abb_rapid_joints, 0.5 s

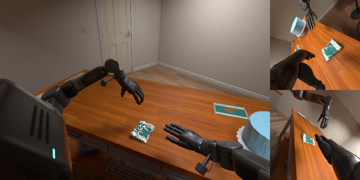R joints 117 16 -134 85 -155 -29 -104, 505 67 980, 5 39 -92, 7 92 39, 30, tips 56 104 74, 26 143 97, 5 154 102, -18 145 98, -36 114 95. L joints 89 70 -63 88 -79 81 125, 501 410 1069, 24 23 -94, -40 91 12, 96, tips 15 12 123, 21 -102 125, 4 -106 125, -13 -107 122, -28 -104 102. Torso joints 277. Camera 95 -162 1513, 53 70 -48, 79 -61 -2
T_ROB_R: MoveAbsJ [116.7,16.2,-134.4,85.3,-154.5,-28.7,-104.1], vmax, fine, tool0;
T_ROB_R: g_MoveTo 29.7;
T_ROB_R: Set_thumb [55.8,103.7,74.1];
T_ROB_R: Set_index [26.4,143.3,97.3];
T_ROB_R: Set_middle [4.6,153.7,102.2];
T_ROB_R: Set_ring [-17.8,144.6,97.5];
T_ROB_R: Set_little [-36.0,114.1,94.9];
T_ROB_L: MoveAbsJ [89.2,70.4,-63.4,88.1,-79.1,81.1,125.2], vmax, fine, tool0;
T_ROB_L: g_MoveTo 96.0;
T_ROB_L: Set_thumb [14.8,12.4,122.8];
T_ROB_L: Set_index [20.7,-101.9,125.4];
T_ROB_L: Set_middle [3.9,-106.0,125.2];
T_ROB_L: Set_ring [-12.7,-106.6,121.9];
T_ROB_L: Set_little [-27.9,-104.1,102.4];
Set_torso [276.6];

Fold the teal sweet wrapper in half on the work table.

Stop;
